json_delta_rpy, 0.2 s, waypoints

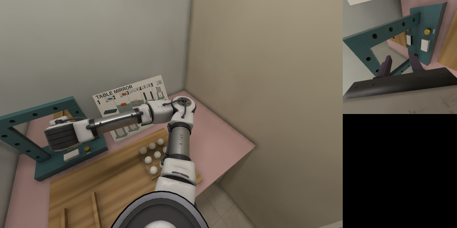R 651 332 249, 65 47 -60, -55 -26 -80, 46. Base. Head -12 44. Camera 250 -17 663, 70 -14 -70, -20 -98 0

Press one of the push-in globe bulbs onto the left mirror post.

{"arm": {"position": {"x": -6.3, "y": -32.5, "z": -17.0}, "rotation": {"roll": -3.6, "pitch": 9.0, "yaw": 1.7}}, "base": {"forward": -0.1, "left": -0.1, "turn_left": 0.0}}
